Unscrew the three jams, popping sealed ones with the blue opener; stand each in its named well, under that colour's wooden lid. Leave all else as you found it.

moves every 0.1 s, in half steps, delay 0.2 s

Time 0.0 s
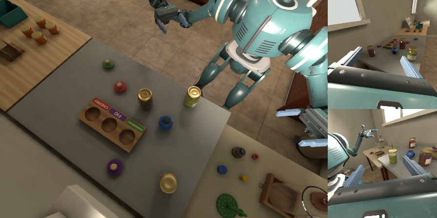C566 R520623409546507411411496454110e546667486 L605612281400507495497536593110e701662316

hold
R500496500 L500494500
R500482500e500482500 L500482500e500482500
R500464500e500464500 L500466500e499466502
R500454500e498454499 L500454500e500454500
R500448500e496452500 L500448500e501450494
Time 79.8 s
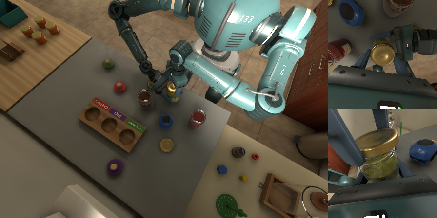C566 R522663334571526435432500426070e450621431 L516646339500600500467499594065e577596295

L501482498
L502466492500504500500
L506466466500516500500
L511478437499528497500
L513490422501536498500
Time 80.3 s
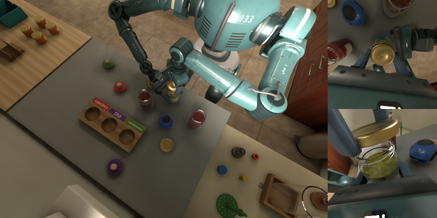C566 R522663334571526435432500426070e450621431 L516643339499600500468499595065e577594295

L514496420500538500500
L514500420497538501500
L514504420497538501500
L514508420500538500500
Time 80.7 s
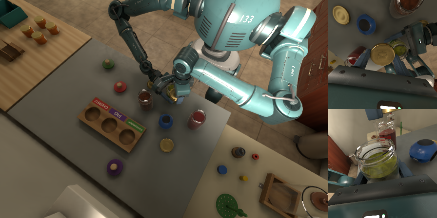C566 R522663334571526435432500426070e450621431 L518639325500600501489499599065e586593290

L514512420500538500500
L514518420500538500500
L513526422500538500500
L514532420500538500500
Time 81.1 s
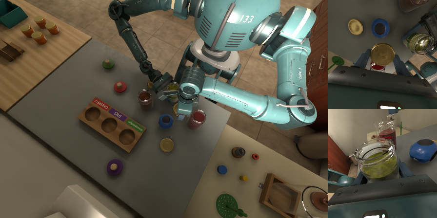C566 R522663334571526435432500426070e450621431 L522641305500600500521500598065e595594287

L514536420498536499500
L513542422497536501500
L513548422500538500500
L514548420500538500500
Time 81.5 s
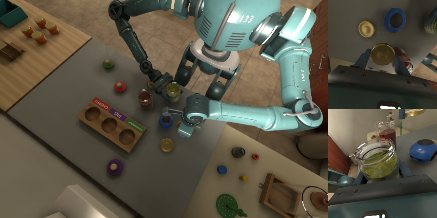C566 R522663334571526435432500427070e450621431 L525647288500600500548500588065e600596285

L514550420499538502500
L513558422499538502500
L512564428500536500500
L507570453498524499500
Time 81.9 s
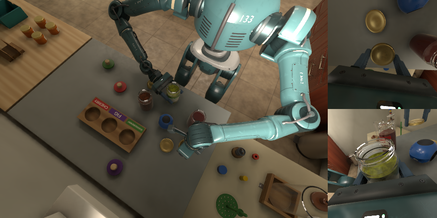C566 R522663334571526435432500427070e450621431 L528658270500600500571500571065e602601285

L503570479497510501500
L501550494
L500526500500502500500
L499510502
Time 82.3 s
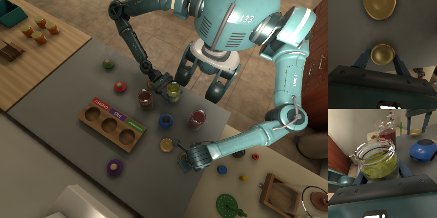C566 R522663334571526435432500427070e450621431 L530671260501600500582500557065e600607287

hold
hold
L500502500
hold
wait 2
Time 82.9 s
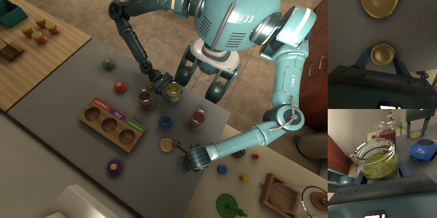C566 R522663334571526435432500426070e450621431 L530676259500600499583500556065e599608287

L500500500
hold
hold
hold
R500500500500500500526 L500500500500500500521
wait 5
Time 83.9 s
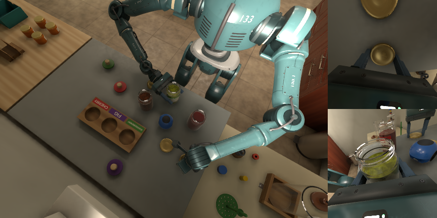C566 R522663334571526435432500426080e450621431 L530676259500600499583500556066e599608287

hold
hold
R498498499 L500498500
R495490504 L499484502
R488482512 L501468503501496503500
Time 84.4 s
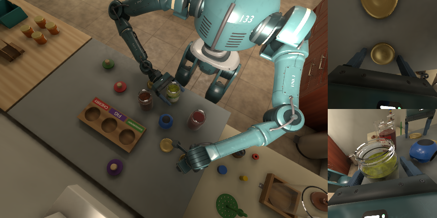C566 R522663334571526435432500426096e450621431 L530676259500600499583500556086e599608287

R479470520 L502452504502486508500
R472458525 L505446503504476514500
R472452525 L507452504503470518500
R473450523 L507464504503470518500
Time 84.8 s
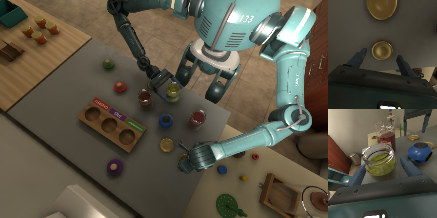C566 R519659336571526435432500426096e449618435 L530669259497600500580502560086e602606286

R475446523 L505470503503470518500
R478446517 L505474503503470518500
R484444512502500501500 L507474504503470518500
R494442503505502503500 L507472504506468517500
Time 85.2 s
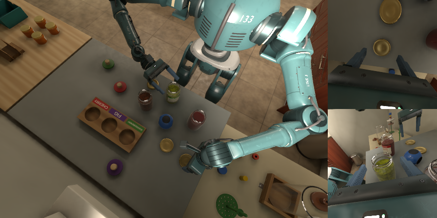C566 R513648342571526435432500426096e448608444 L532661260484599500563510577086e612604284

R502444492508504507500 L507472504506470517500
R511446481508504509500 L508472502503470518500
R520452474509504508500 L508472502503470518500
R523456469511504509500 L506472501503468518500
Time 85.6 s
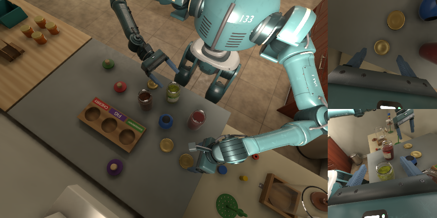C566 R511635343569530434431501428096e448601447 L533654261470596498541515590086e622603284

R527464465513506510500 L506472501503470518500
R530470460513506510500e485452426 L507470500503470518500e521502503
R534478457512506512500e489446415 L509472501505470519500e534498506
R535488456514506513500 L508472502505470519500
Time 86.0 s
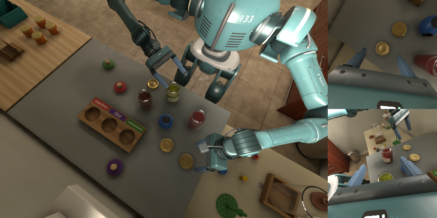C566 R517624335564541435429501430096e445595437 L535647261457590491514517598086e630603285

R536498454513508510500 L509472501503470518500
R534506453512508512500 L507470500503468518500
R535518456512506512500 L509472501504470516500
R534526457512506512500 L509470501504470516500
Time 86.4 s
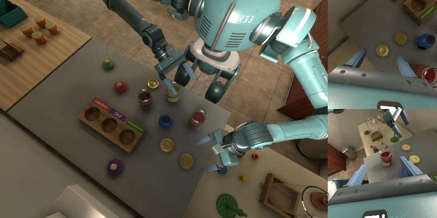C566 R526623326557553437426501433096e444585418 L537641262448584482488514598086e638603286

R532534461513506510500 L509470501503470518500
R531536463513506510500 L510470499503468518500
R529540466512506512500 L509472501505470519500
R524540470512506512500e532496433 L509474501504472516500
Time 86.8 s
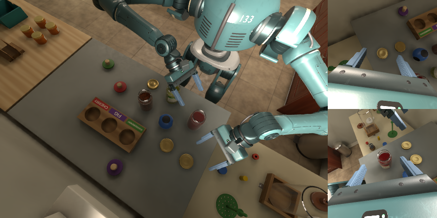C566 R532628317551562440423501436096e448582398 L539635262443578473467509594086e644602288

R518532478509504508500 L507480500502478513500
R511520485504502505500 L504486500502486508500
R506510494 L502494501
hold
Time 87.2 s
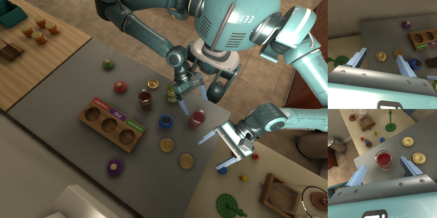C566 R538636310543571444421501439096e454582384 L541629262441571462447501585086e647602289

L500500500500500500500
hold
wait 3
R504516493
R509534484
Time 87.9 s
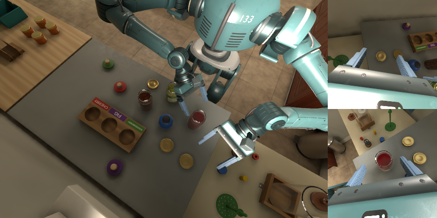C566 R539637310543571444421500439096e455583382 L541628262441571462446500584086e648602290

R518556473502500501500
R525572466e529546454
R525572466e530546457
R522558471499502502500 Le504496500
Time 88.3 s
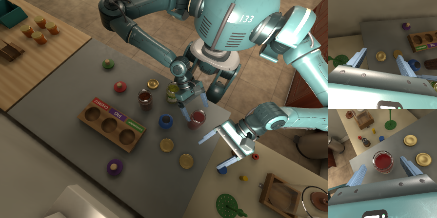C566 R542646306543572445421501439096e457588378 L541628262441571462446500584086e647602290

R515538479
R510520487
R505510496
hold
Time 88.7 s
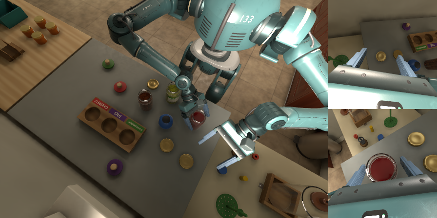C566 R546657300541572445420500440096e463596371 L541628262441571462446500584086e648602289

hold
hold
R498500499
R498500499500500500463
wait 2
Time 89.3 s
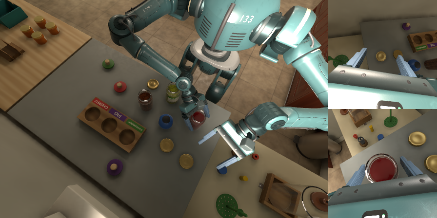C566 R546658299542572444420500440096e464597370 L541628262441571462446500584086e648602289

hold
hold
hold
R502490501
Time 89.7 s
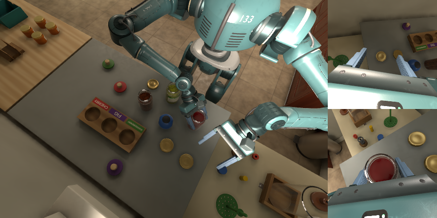C566 R546658299542572444420500440070e464597370 L541628262441571462446500584086e648602289

R500472500
R501440498498502499500
R498410499498506499500e497442505
R475410499500514500500
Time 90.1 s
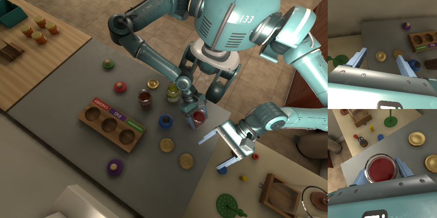C566 R546656299541572445420500440070e464596370 L541629262441571462446500584086e648602289

R436434499500524500500
R402462498498530499500
R390482498498530499500e460492560
R389492500500528500500e465492560
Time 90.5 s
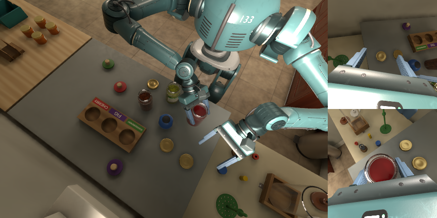C566 R540640299535572441414500449070e460585375 L541628262441571462446500584086e648602289

R389498500500528500500e471498557
R386500501500528500500e474500557
R386496501499528502500
R388496502499526502500
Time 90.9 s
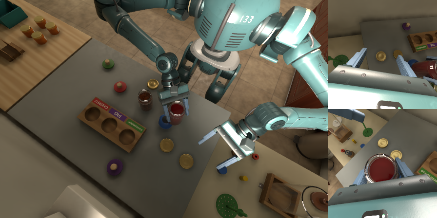C566 R515638299522572434405500469070e452585388 L541629262441571462446500584086e648602289

R390500503500526500500
R388504502500530500500e487504541
R394512503500532500500e492508530
R417518503500528500500e495512516
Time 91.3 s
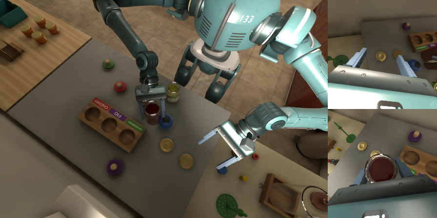C566 R490638299508572431401500489070e447586400 L541628262441571462446500584086e648602289

R455526502500520500500e499516502
R486522501499512502500e501512494
R499512502500506500500e501506498
Re500498500 Le498500499
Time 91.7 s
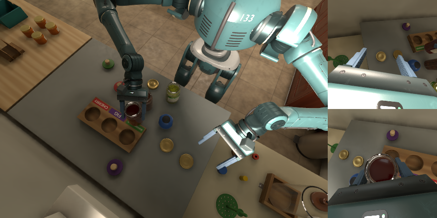C566 R473641299495572430400500508070e446588404 L541628262441571462446500584086e648601290

hold
hold
hold
R500496500
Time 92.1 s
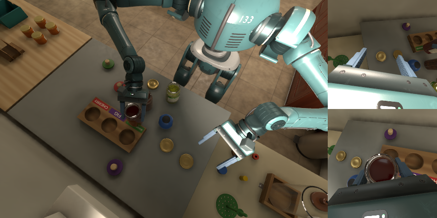C566 R472644299492571431401500512070e446589404 L541628262441571462446500584086e648601289

B500499499
B502495491
B506488477
B509480461
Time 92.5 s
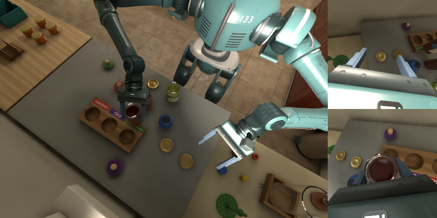C566 R472644299492572431401500512070e446589404 L541629262441571462446500584086e647601289

B511473450
B513470444
B513471444
B511474449
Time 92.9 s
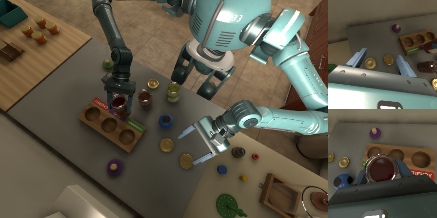C566 R453644312484572432403500523070e438589419 L517629268437571468455500589086e627601284

B508479461
B505488477
hold
hold
